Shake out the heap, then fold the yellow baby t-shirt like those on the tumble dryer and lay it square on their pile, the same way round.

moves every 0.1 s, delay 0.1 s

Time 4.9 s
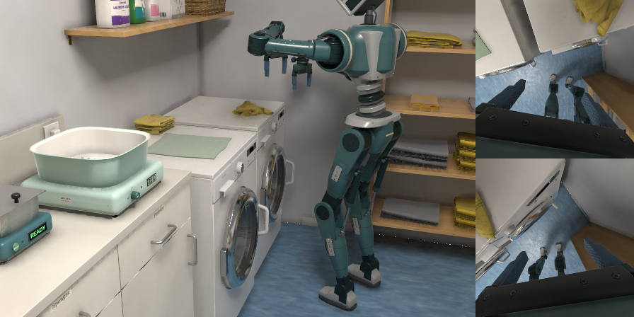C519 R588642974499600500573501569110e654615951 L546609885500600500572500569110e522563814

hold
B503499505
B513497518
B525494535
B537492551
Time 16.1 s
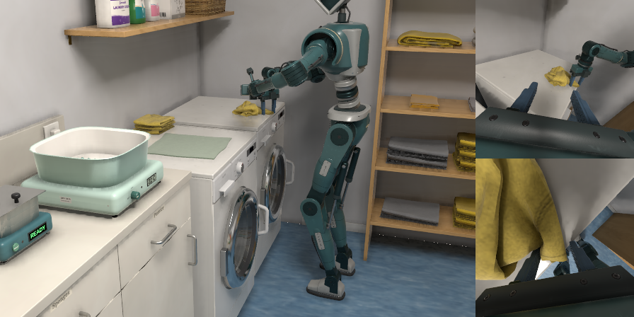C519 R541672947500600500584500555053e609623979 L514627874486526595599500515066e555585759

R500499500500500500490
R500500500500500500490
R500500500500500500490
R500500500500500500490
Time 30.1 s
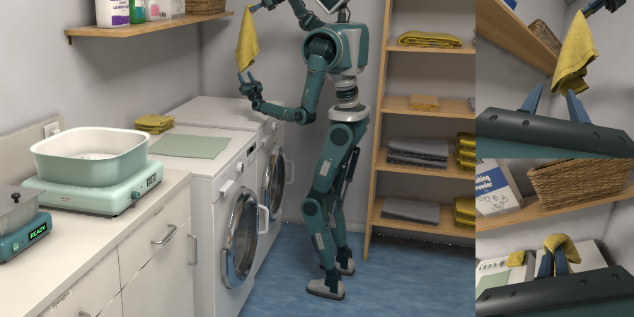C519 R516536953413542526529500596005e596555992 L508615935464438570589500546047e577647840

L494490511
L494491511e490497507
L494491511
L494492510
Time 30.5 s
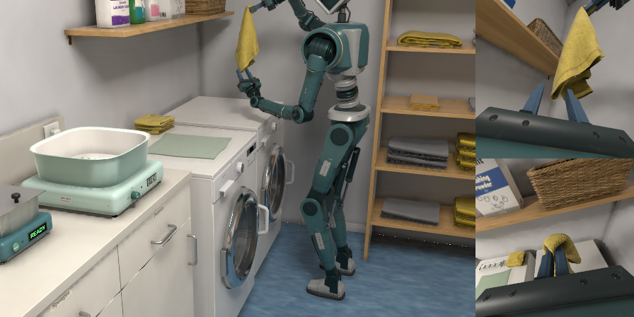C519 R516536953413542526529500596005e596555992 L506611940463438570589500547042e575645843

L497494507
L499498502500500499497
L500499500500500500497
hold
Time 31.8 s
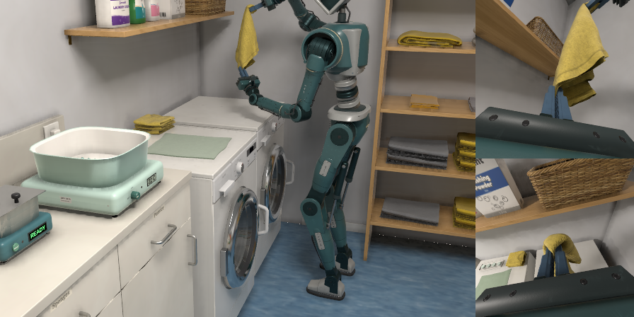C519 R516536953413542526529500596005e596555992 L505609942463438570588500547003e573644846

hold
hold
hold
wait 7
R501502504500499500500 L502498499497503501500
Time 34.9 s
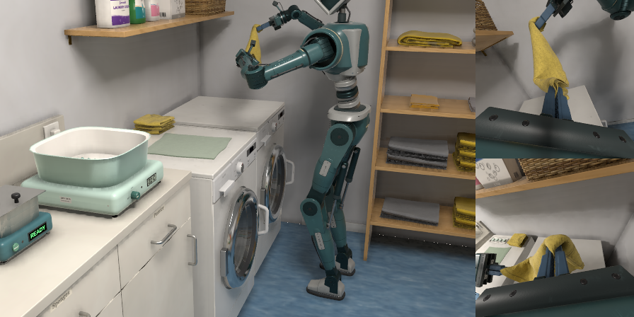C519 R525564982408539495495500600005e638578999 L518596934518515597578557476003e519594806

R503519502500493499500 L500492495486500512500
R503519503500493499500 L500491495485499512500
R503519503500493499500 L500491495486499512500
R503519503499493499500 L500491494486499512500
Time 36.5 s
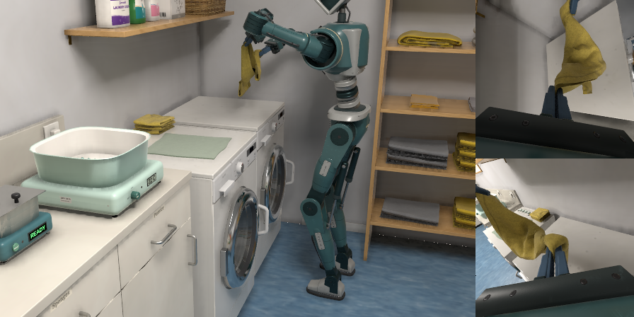C519 R527597976419542459454500589005e645588999 L510576924457566561551574456003e519541816

R501512494500495500500 L495490496496493507500
R500506497500497500500 L497495497498496504500
R500502499
hold
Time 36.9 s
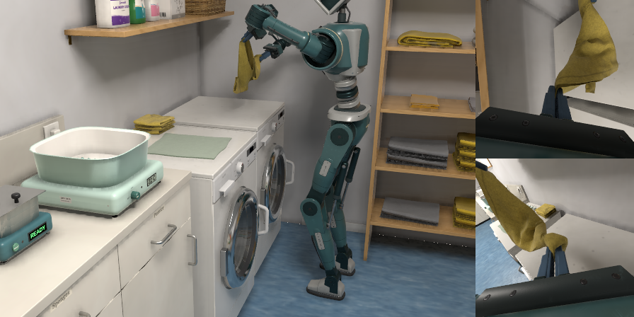C519 R527603974423542453448500585005e644590999 L508572922443565551548576457003e521536820

hold
hold
hold
hold
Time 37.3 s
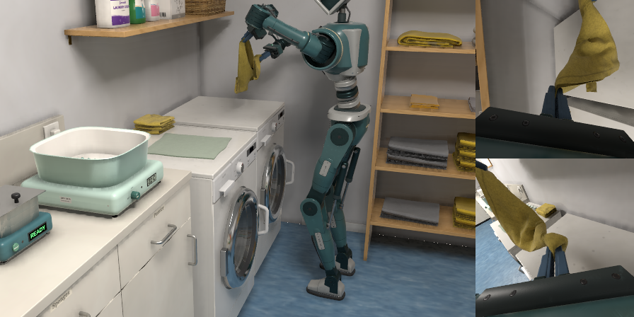C519 R527603974423543453448500585005e644590999 L508572922443565551548576457003e521536820

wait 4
R500500500500500500540
R500500500500500500540
R500500500500500500540
hold
hold
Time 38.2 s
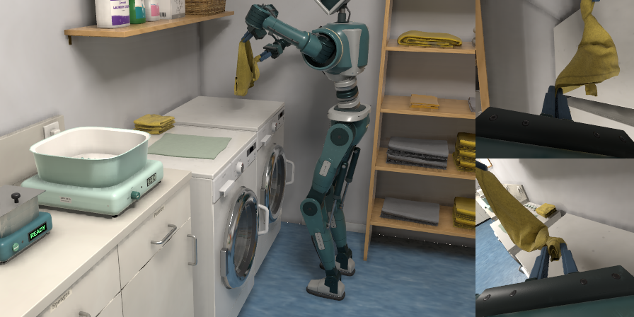C519 R527603974423543453448500585027e644590999 L508572922443565551548576457003e521536820

hold
hold
hold
hold
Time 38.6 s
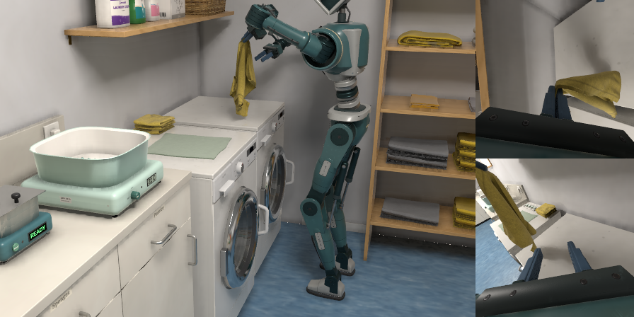C519 R527603974423543453448500585049e644590999 L508572922443565551548576457003e521536820

hold
hold
hold
R503505492499500501500
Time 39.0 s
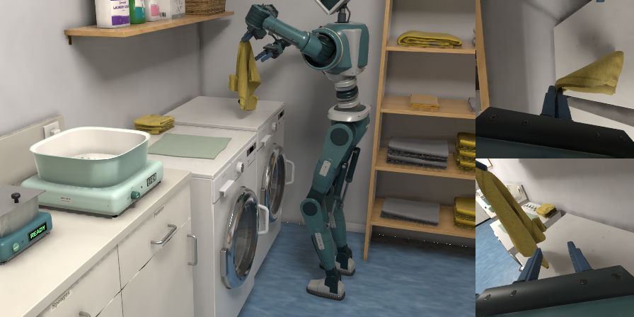C519 R527603974423543453448500585049e644590999 L508572922443565551548576457003e521536820

R505511485498500503500
R507514482498500504500
R506513483498500503500
R504508489
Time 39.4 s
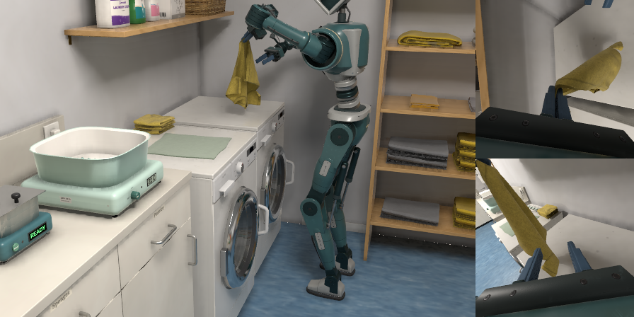C519 R529606969421539452448500585049e647592999 L508572922443565551548576457003e521536820

hold
hold
R500500500
hold
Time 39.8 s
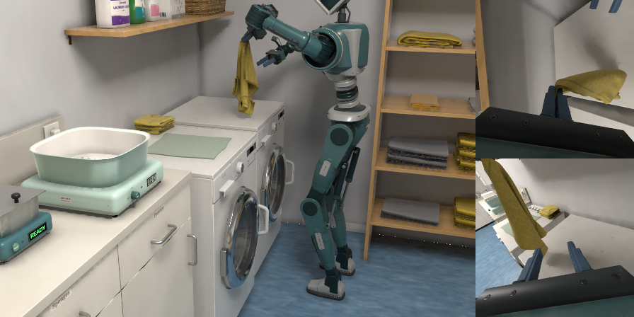C519 R530608967421538452448500585049e648592999 L508572922443565551548576457003e521536820

hold
hold
hold
hold
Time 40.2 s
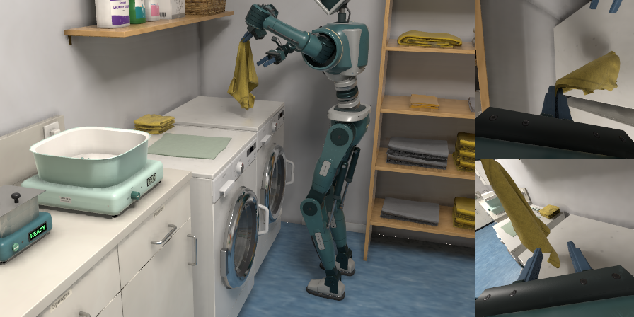C519 R530608967421538452448500585049e648592999 L508572922443565551548576457003e521536820

hold
hold
hold
hold
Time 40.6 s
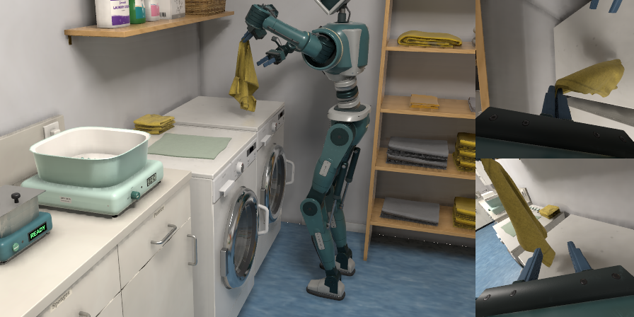C519 R530608967421538452448500585049e648592999 L508572922443565551548576457003e521536820

hold
hold
hold
hold
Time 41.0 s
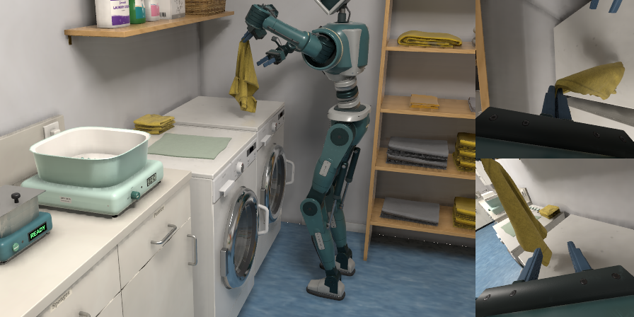C519 R530608967421538452448500585049e648592999 L508572922443565551548576457003e521536820

hold
hold
hold
hold
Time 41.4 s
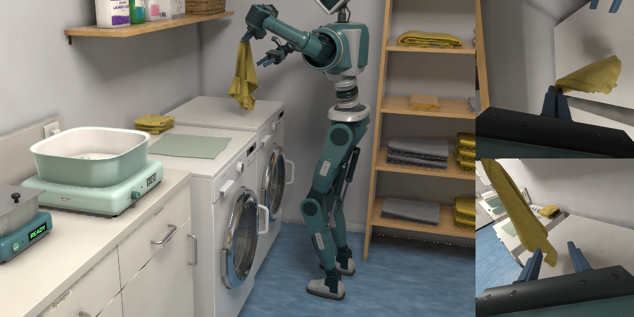C519 R530608967421538452448500585049e648592999 L508572922443565551548576457003e521536820

hold
hold
hold
hold
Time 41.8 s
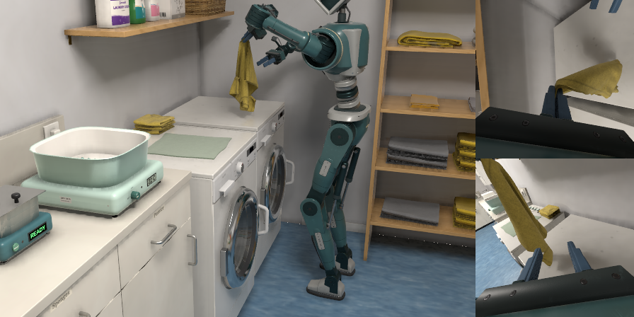C519 R530608967421538452448500585049e648592999 L508572922443565551548576457003e521536820

hold
hold
hold
hold
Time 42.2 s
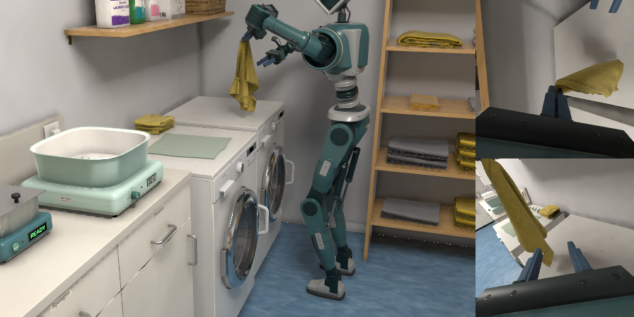C519 R530608967421538452448500585049e648592999 L508572922443565551548576457003e521536820

hold
hold
hold
hold
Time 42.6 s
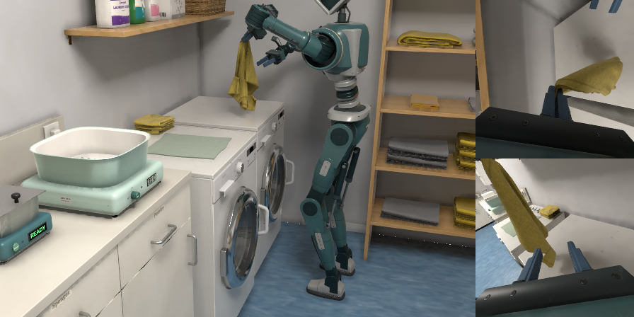C519 R530608967421538452448500585049e648592999 L508572922443565551548576457003e521536820

hold
hold
hold
hold
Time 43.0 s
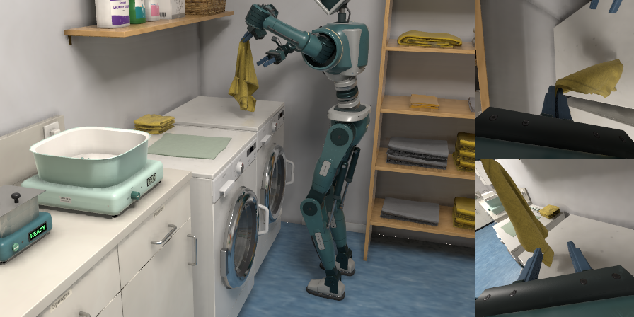C519 R530608967421538452448500585049e648592999 L508572922443565551548576457003e521536820

hold
hold
hold
hold
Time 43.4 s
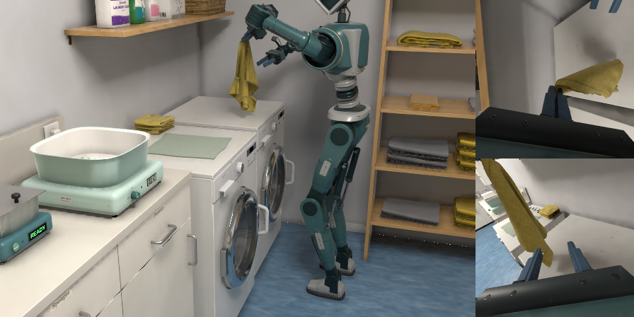C519 R530608967421538452448500585049e648592999 L508572922443565551548576457003e521536820

hold
hold
hold
hold
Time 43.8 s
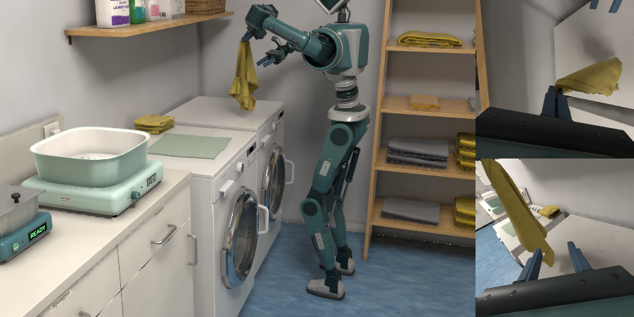C519 R530608967421538452448500585049e648592999 L508572922443565551548576457003e521536820

hold
hold
hold
hold
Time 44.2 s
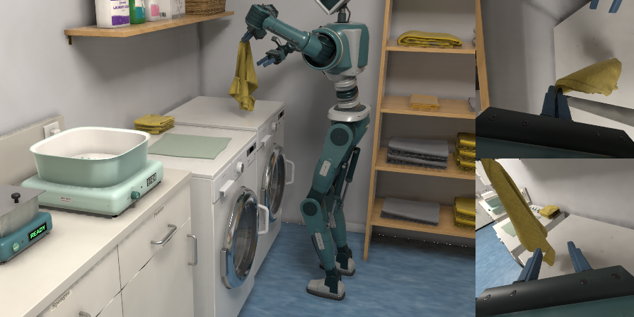C519 R530608967421538452448500585049e648592999 L508572922443565551548576457003e521536820

hold
hold
hold
hold
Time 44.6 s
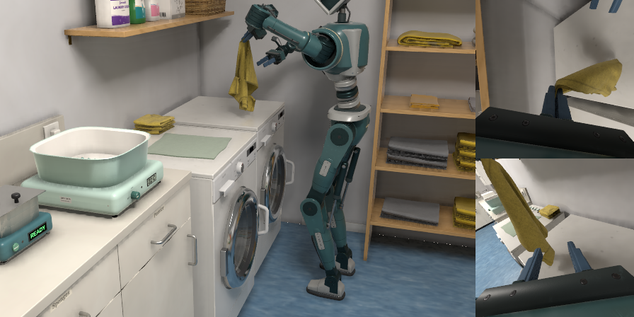C519 R530608967421538452448500585049e648592999 L508572922443565551548576457003e521536820

hold
hold
hold
hold
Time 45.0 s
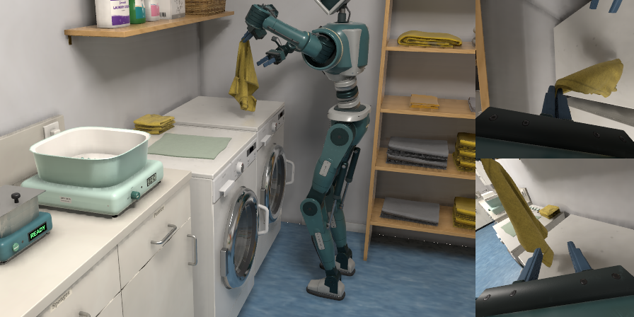C519 R530608967421538452448500585049e648592999 L508572922443565551548576457003e521536820

hold
hold
hold
hold
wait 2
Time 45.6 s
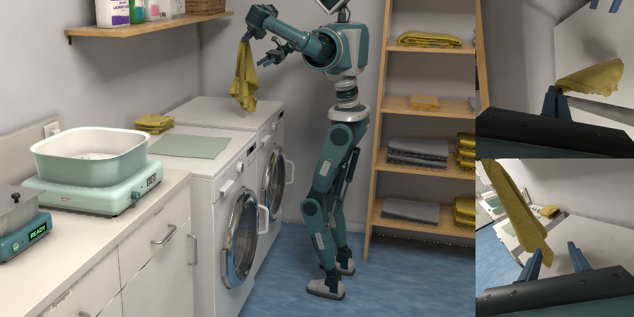C519 R530608967421538452448500585049e648592999 L508572922443565551548576457003e521536820

hold
hold
hold
hold
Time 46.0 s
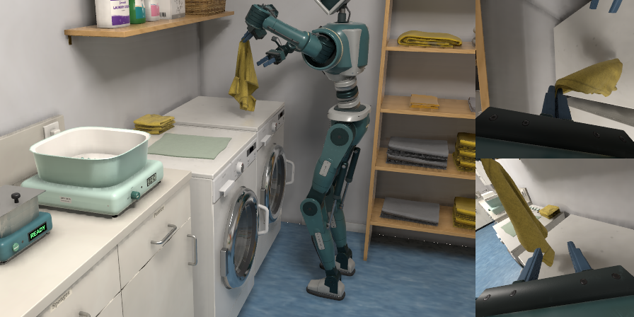C519 R530608967421538452448500585049e648592999 L508572922443565551548576457003e521536820

hold
hold
hold
hold
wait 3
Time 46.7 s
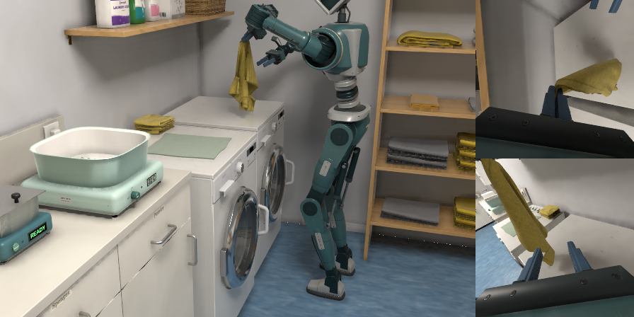C519 R530608967421538452448500585049e648592999 L508572922443565551548576457003e521536820

hold
hold
hold
hold
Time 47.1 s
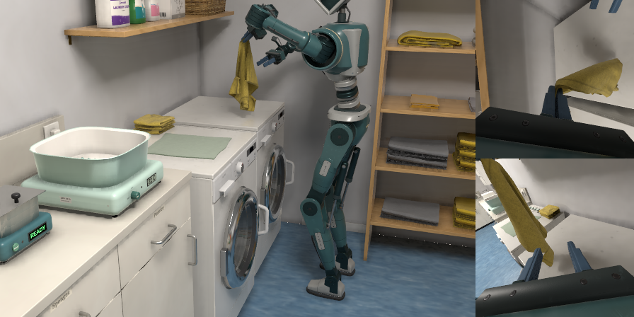C519 R530608967421538452448500585049e648592999 L508572922443565551548576457003e521536820

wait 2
R501501499 L500500501500498498500
R501502498500501501497 L500500501501495496500
R502502498500502501500 L500499502501492493500e502494508
R502502497500503500500 L500499502501490490500
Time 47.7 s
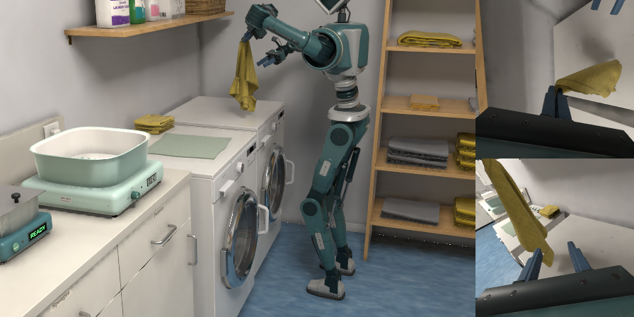C519 R530609966421537452449500586049e648592999 L508572922444566549552575459003e521536821

R502502497500503500500 L499499503501489489500
R502503497500503500500 L499500503501488488500
R503503497500503500500 L500500502502488488500
R503503497500503500497 L501499502502489489500
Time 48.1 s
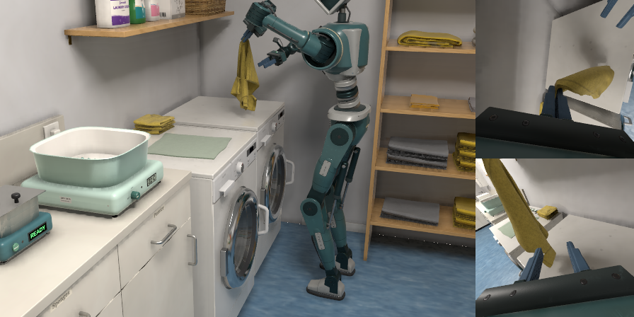C519 R531610965419537456452500588046e649591999 L507572923447574542568566469003e522534826

R503503496500504500500 L500499502501489489500
R502503497500504500500 L500499502501489489500
R502502497500503500500 L500499503502488489500
R502502497500503500500 L500499503502488488500
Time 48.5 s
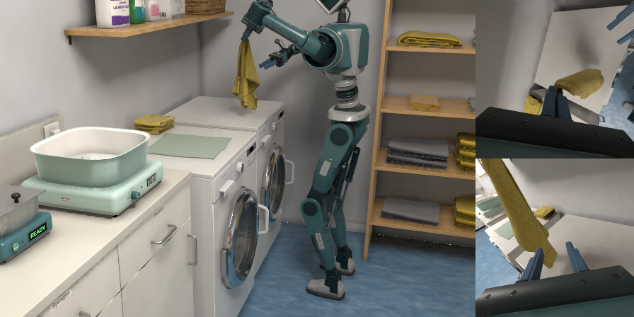C519 R532611964416537460457500590043e651590999 L508572924454581535582554483003e522534830

R503502497500503500500 L500499503501489488500
R503503497500503500496 L501499503501489489500
R503503497500503500500 L501499503501489489500
R502502497500503500500 L501499503502488489500
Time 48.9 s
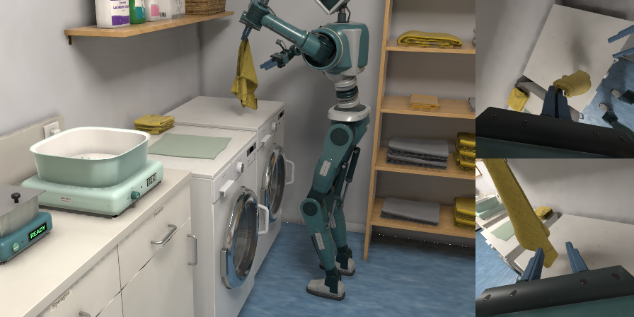C519 R533612962415537463460500592039e652590999 L508572925462588530592540498003e522534834

R501501496500503500500 L499499502502487491500e503497508
R501501495500503500500 L499500502502486493500
R500501495500503500500 L499500503502485495500
R500501495500503499500 L498500502501485496500
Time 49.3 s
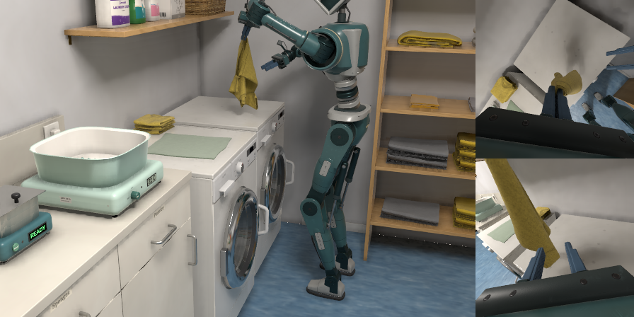C519 R534613960413537467464500593039e652591999 L508571927469592525595527516003e523534838

R499501494500503499500 L498500502501484496500
R500501495501504500500 L498499502501484496500
R500501494501503500500 L498499502502484495500
R500500494500503500500 L498500502502485495500
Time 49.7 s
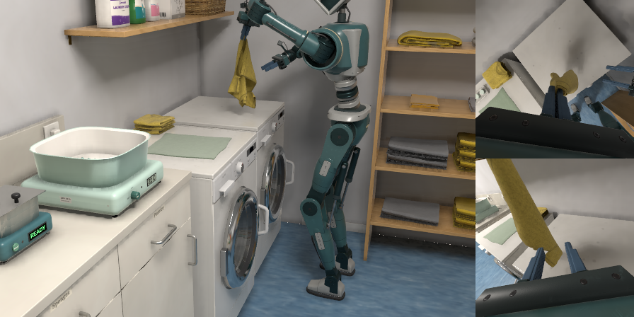C519 R533613958412538471468500595039e651594999 L507571928470593520590521538003e524533842

R499500495500503500500 L498500502502485496500
R500501495500503500500 L499500502501485496500
R500501495500503500500 L499500502501484496500e504496509
R500501495500503500500 L498500502501484496500
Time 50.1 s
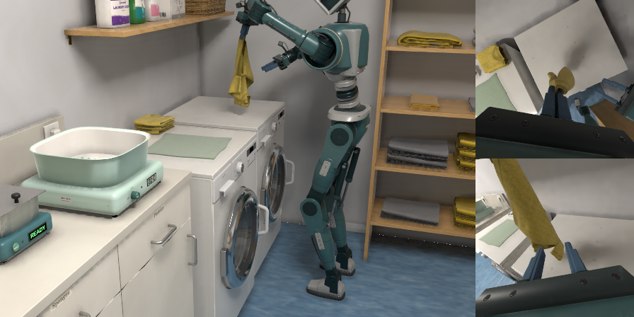C519 R533613956411538474472500596039e650598999 L506571928472595516581514557003e525533845

R500501494500503499500 L499499502502485496500
R500501494500503499500 L499500502502485495500
R500500495500503500500 L498500503501484495500
R500501494500503500500 L499500503501484496500
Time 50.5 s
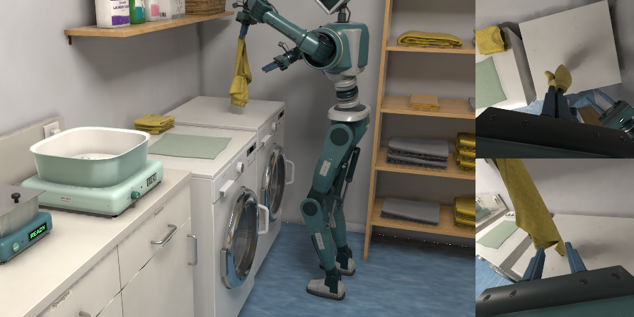C519 R533614953411539478476500597039e648601999 L506571929475596512567508574003e526532848

R500501494500503500500 L499500503501485496500
R500501495500503500500 L499500502502485496500
R500501495500503500500 L498500502502485496500
R500501494500503499500 L499500502501485496500e504498507
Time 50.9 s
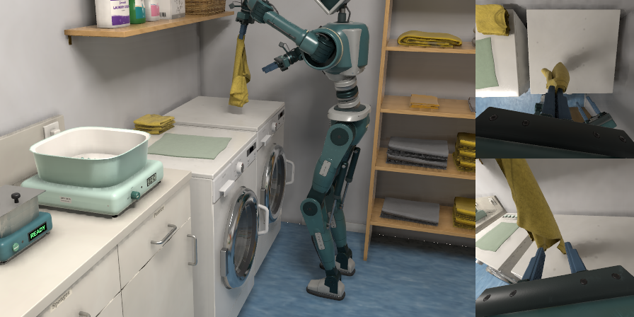C519 R533614951410539482480500598039e647605999 L505571930479597508549503587003e527533852

R500500494500503499500 L499500503501485496500
R500500495500503500500 L499499503502484496500
R500501495500503500500 L499500502502484495500
R500501495500503500500e493506497 L499500502501485495500
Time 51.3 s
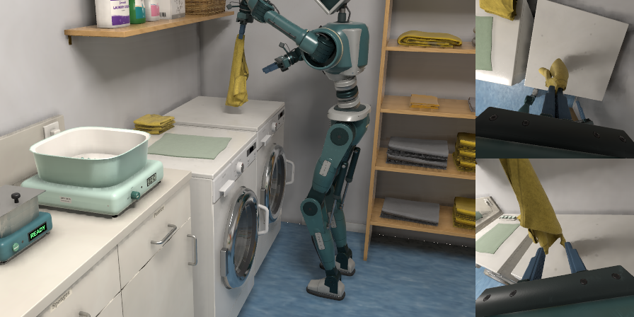C519 R533615948409540486485500599039e644609998 L505571931483598506528499596003e528533855

R500500494500503500500 L499500503501485496500
R500500495500503500500 L499500503501485496500
R500501496 L499500502501487497500
R500501497501501499500 L499500501501491498500
